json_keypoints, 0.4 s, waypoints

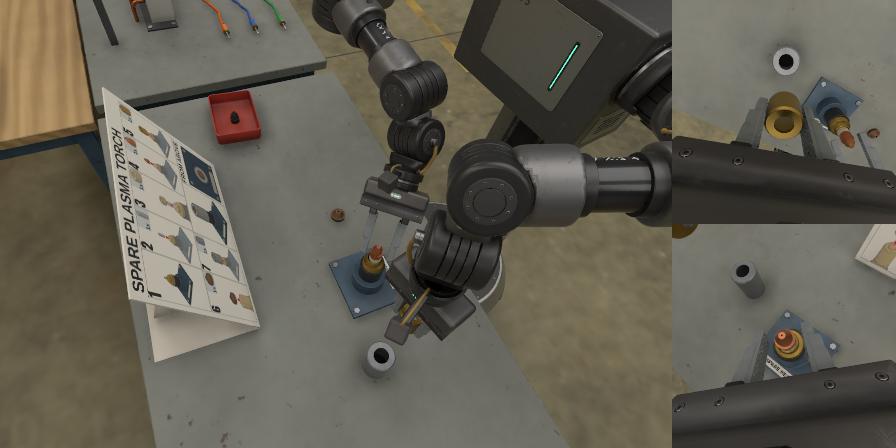R 554 159 984, 51 44 -74, 65 -76 0, 39. L 603 304 1047, 0 0 -100, 13 -99 0, 37. Camera 849 409 1629, -33 -43 -84, -86 50 8
{"right": {"points": [493.0, 105.4, 1072.1, 535.2, 181.0, 983.9, 573.7, 136.4, 983.8]}, "left": {"points": [603.0, 303.9, 1167.5, 606.9, 275.5, 1047.5, 599.3, 332.4, 1047.5]}}

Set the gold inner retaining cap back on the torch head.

{"right": {"points": [488.9, 83.6, 1108.0, 531.0, 158.6, 1019.3, 569.4, 114.0, 1019.4]}, "left": {"points": [596.3, 283.6, 1165.5, 597.9, 273.6, 1045.5, 595.1, 293.8, 1045.5]}}
